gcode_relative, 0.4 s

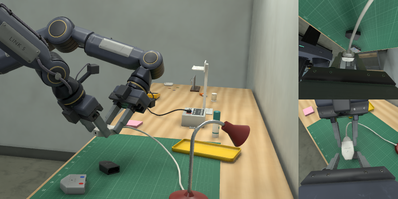R 509 -81 119, 45 45 -77, 70 -71 -1, 56. L 543 -46 118, -49 -48 -73, 71 -71 0, 39. Camera 605 -1149 422, 3 98 -20, 100 -3 4

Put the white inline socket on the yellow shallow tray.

T1 G91 G1 X-16.3 Y-15.8 Z16.7
T2 G91 G1 X11.1 Y31.7 Z0.3 A-0.1 B-1.0 C-4.0 S29.8
